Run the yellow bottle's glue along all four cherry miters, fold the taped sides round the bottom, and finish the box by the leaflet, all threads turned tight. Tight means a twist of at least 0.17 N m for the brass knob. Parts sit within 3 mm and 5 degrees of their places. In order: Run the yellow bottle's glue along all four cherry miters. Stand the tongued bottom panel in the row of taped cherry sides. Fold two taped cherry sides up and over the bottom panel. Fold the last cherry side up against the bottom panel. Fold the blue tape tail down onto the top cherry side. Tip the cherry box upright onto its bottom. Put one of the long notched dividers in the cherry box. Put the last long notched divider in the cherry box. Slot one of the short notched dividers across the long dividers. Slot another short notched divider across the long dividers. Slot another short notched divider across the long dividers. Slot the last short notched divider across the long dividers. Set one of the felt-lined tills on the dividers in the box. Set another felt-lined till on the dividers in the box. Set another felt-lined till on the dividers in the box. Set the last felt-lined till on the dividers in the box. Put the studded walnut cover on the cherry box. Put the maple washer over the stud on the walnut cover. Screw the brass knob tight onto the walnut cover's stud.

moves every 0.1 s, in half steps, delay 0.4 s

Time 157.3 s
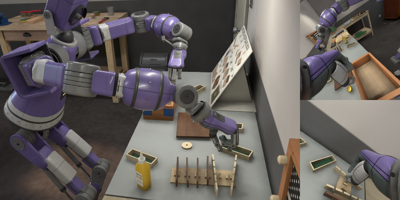C527 R551636427510599498597489476005t515532624i515561626m506544575r490540566e449574433 L517625535492600498521504598022t515471624i524435625m506434625r490460566e484576616

hold
hold
R500516500499502502500
R499530502498504504500
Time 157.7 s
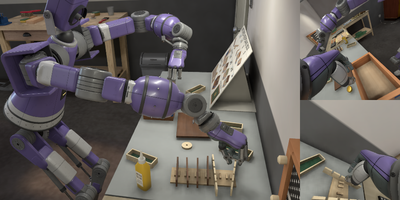C527 R555642420511599495591488459005t515532624i515561626m506544575r490540566e455581438 L517625535492600498521504598022t515471624i524435625m506434625r490460566e484576616

R499532502
R499524502
R498520499
R498520499
